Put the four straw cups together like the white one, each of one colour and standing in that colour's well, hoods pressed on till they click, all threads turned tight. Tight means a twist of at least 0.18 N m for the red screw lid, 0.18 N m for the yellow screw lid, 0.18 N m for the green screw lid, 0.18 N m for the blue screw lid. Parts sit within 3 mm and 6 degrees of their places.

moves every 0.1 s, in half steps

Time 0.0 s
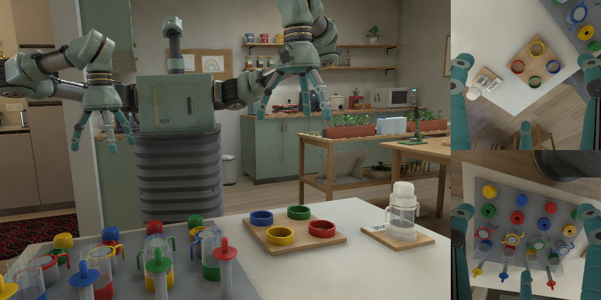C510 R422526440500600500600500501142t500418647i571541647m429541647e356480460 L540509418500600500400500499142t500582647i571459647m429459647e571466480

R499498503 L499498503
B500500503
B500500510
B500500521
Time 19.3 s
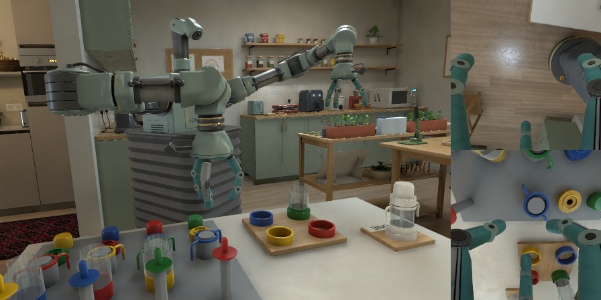C510 R490554409500600500526500597063t500461646i534520646m466520647e421493406 L611509536500600500440500420142t500582647i571459647m429459647e580466598

R397506412
R398510413498498501500
R406512418498498501500
R416514428
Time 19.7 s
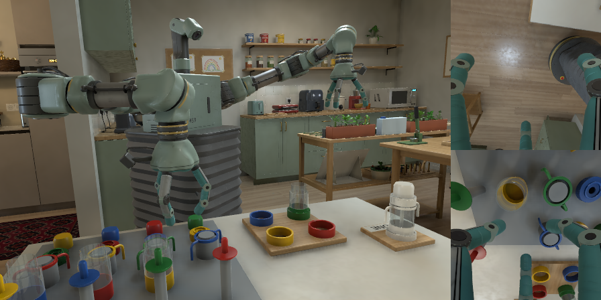C510 R472556394501600500525500597063t500461646i534520646m466520647e404494410 L610509536500600500440500420142t500582647i571459647m429459647e580466598

R433514444
R451512459
R467508475
hold
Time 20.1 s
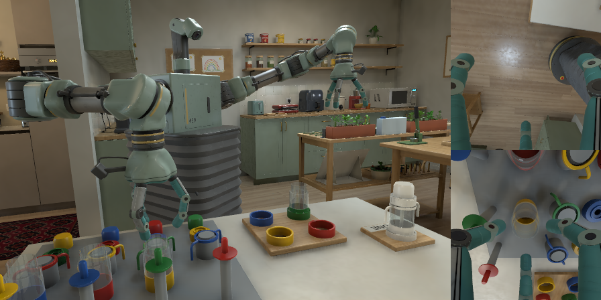C510 R463558386500600500525500597063t500461646i534520646m466520647e398495412 L610509536500600500440500420142t500582647i571459647m429459647e580466598

hold
hold
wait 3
R502496503
R503496505
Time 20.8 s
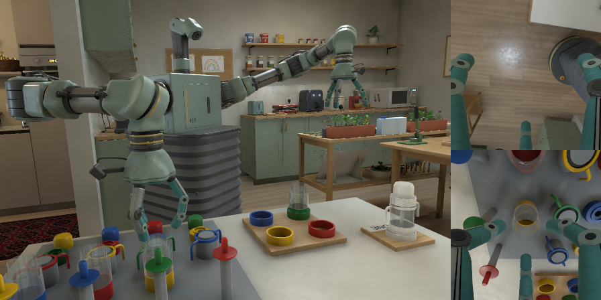C510 R463558386500600500525500597063t500461646i534520646m466520647e397496412 L610509536500600500440500420142t500582647i571459647m429459647e580466598

hold
hold
hold
R498522501
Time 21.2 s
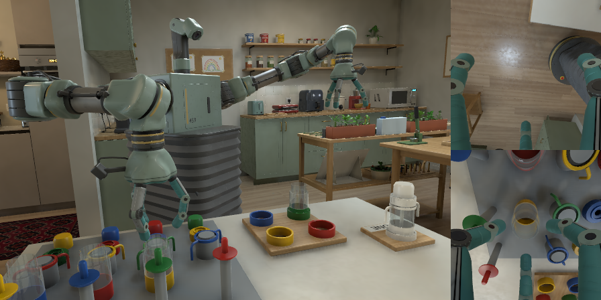C510 R464558386500600500525500597063t500461646i534520646m466520647e398495412 L611509536500600500440500420142t500582647i571459647m429459647e580466598

R498548501
R498568501
R499568503
R499556503500500500500
